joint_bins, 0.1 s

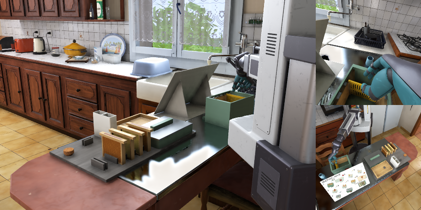R joints 7 88 47 -22 -49 75, 714 -111 163, 40 23 -89, 45 -89 -3, 18, tips 15 31 122, 24 64 123, 6 64 123, -9 31 79, -18 32 70. Torso joints 696. Base. Camera -732 641 550, 93 -21 -29, -22 -98 0

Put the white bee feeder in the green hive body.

127 130 127 128 130 128 64 128 127 128 128 128 128 128 128 128 128 128 128 128 128 128 128 128 128 128
